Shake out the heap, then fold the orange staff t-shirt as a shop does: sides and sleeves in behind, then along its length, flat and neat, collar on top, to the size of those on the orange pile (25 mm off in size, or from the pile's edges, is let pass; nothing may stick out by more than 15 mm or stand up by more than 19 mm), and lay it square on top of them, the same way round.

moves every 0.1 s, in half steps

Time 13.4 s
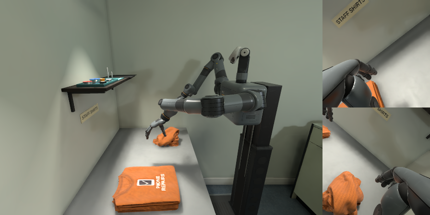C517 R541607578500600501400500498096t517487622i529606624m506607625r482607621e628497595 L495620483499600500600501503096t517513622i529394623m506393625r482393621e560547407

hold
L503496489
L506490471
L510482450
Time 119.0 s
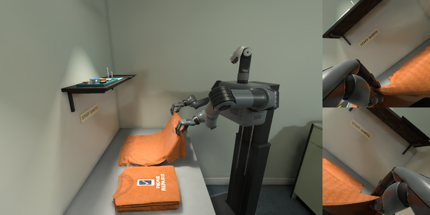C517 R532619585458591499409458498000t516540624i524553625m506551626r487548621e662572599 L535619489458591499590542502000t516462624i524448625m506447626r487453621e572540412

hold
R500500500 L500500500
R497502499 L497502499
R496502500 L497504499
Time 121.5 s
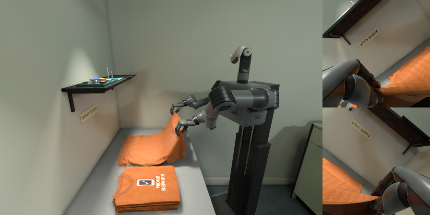C517 R531619585458591499409458498000t516540624i524553625m506551626r487548621e661573599 L534620489458591499590542502000t516462624i524448625m506447626r487453621e572541412

R500500500 Le497494506
R500502500e500496493 Le497492506
Re499494491 Le497492506
Re499492491 Le495490507
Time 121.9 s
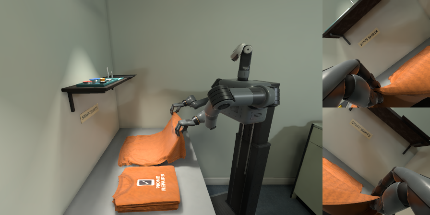C517 R531619585458591499409458498000t516540624i524553625m506551626r487548621e661572598 L534620489457591499590543502000t516462624i524448625m506447626r487453621e571539413

Re500490488 Le496488509
Re499490487 Le494488510
Re498488485 Le497488511
Re498486485 Le497488511
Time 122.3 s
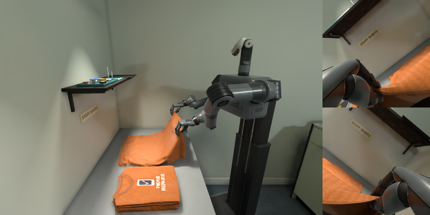C517 R531620585458591499409458498000t516540624i524553625m506551626r487548621e660570595 L534620489458591499591542502000t516462624i524448625m506447626r487453621e570536415

Re498486485 Le497484511
R500500500e496486486 Le497488511
Re496486486 Le499488510
R500498500e497486488 Le501488509
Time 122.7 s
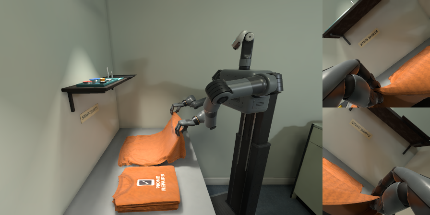C517 R531619585458591499409458498000t516540624i524553625m506551626r487548621e660567592 L534620489458591499590543502000t516462624i524448625m506447626r487453621e570533418

Re498488489 L501498497e500490507
Re498490492 Le500492504
R500498500e499492494 Le500494504
R500498500e500494496 L500498500
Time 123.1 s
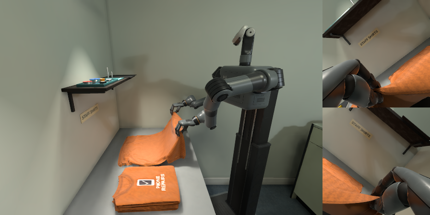C517 R531619585458591499409458498000t516540624i524553625m506551627r487548621e659565590 L534620489458591499590543502000t516462624i524448625m506447626r487453621e570532419

hold
hold
hold
hold
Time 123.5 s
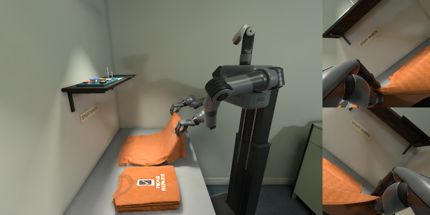C517 R531619585458591499409458498000t516540624i524553625m506551627r487548621e659564589 L534620489458591499591542502000t516462624i524448625m506447626r487453621e570531419

hold
hold
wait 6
R498502448503500501500 L496500553
R495502404 L491500600e502566552
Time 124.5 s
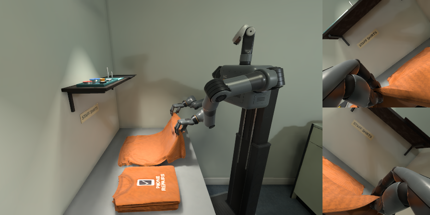C517 R531620577458591499409458497000t516541624i524553625m506551626r487548621e659567587 L533620496457590499590543502000t516462624i524448625m506447626r487453621e569533422

R494500418 L492500586e509572536
R495500468 Le508540507
R497500543499498503500 L500498456499500503500
R500506599 L505504398500500504500e512480421
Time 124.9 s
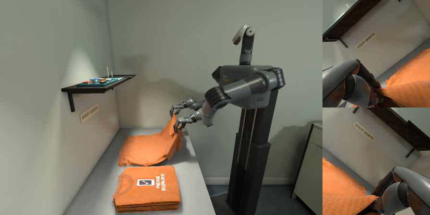C517 R530620578457590499410457497000t516541624i524553625m506551626r487548621e659571583 L532620496457590498590543503000t516462624i524448625m506447626r487453621e571542423

R510536582499500505500 L517538418501500506500e515508450
R528582532499500510500 L531584470501500509500e515554505
R559650510501502509500 L561652497500500507500e530612547
R586704505501500509500 L586702501500500507500e560650567
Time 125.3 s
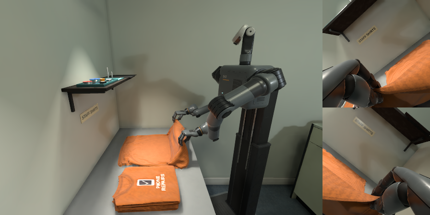C517 R539644586452588499412452497000t516541624i524553625m506551626r487548621e661574576 L542645489452588498588548503000t516462624i524448625m506447626r487453621e575553420

R595676500501500509500e498538432 L600672505501500509500e578642552
R595592500501500509500 L598588506501500509500e579606509
R570524506 L573524502500500507500e555560484
R534502503498500501500 L533504497e525524488
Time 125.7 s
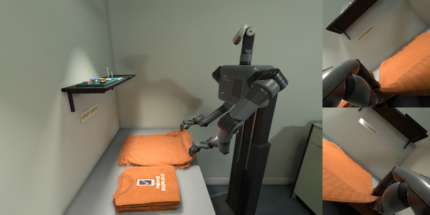C517 R557662586447585499415447497000t516540624i524553625m506551626r487548621e663578566 L559662489446584498584554502000t516462624i524448625m506447626r487453621e591576425

R505500501
hold
hold
R500498500
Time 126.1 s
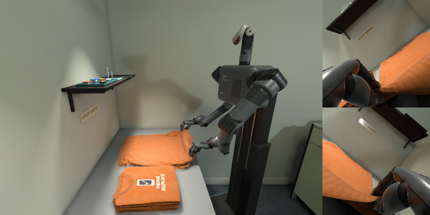C517 R556662586447585498415447497000t516540624i524553625m506551626r487548621e663577567 L559662489447585498584553502000t516462624i524448625m506447626r487453621e591577425

hold
L504500500
hold
L500500500
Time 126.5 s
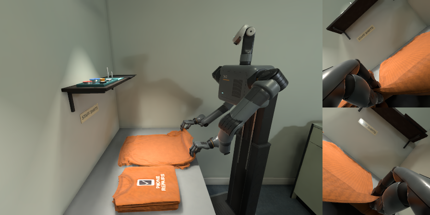C517 R557662586447585498415447497000t516540624i524553625m506551626r487548621e664577567 L559662489446584498584554502000t516462624i524448625m506447626r487453621e592577425

hold
hold
hold
hold
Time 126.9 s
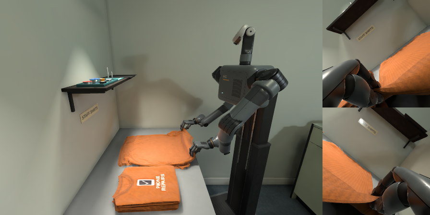C517 R557662586447585498415447497000t516540624i524553625m506551626r487548621e663577567 L559662489446584498584554502000t516462624i524448625m506447626r487453621e591577425

hold
hold
hold
hold
hold
